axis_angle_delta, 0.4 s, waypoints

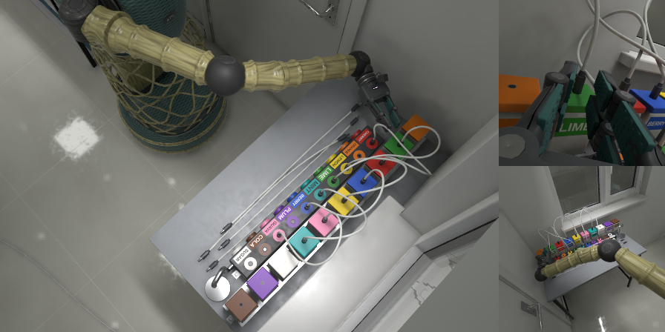R 1005 193 184, 91 -41 0, -41 -91 0, 22. Base. Camera 1115 -548 1630, -23 22 -95, 74 67 -2

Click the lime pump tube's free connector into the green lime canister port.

position: -5.7 2.6 0.0; rotation: 0.74 0.03 0.68 8.6
base: 0.0 0.0 0.0
